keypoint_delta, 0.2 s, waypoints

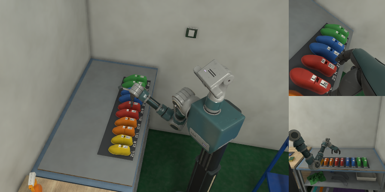R 11 1330 1380, -9 100 2, 15 -1 99, 83, tips 15 -3 125, 24 96 126, 7 96 126, -10 40 66, -22 39 60. Base. Camera 1519, 5 68 73, 100 -7 0

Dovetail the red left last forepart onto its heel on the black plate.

done
